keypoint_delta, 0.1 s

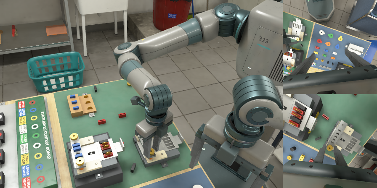R 77 767 566, 0 100 0, 74 0 67, 34. L 214 551 327, 0 100 0, 74 0 -67, 128. Base. Camera 845, 4 66 75, 100 -5 0

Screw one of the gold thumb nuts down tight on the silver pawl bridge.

R500501500518499488484499513 L500500500
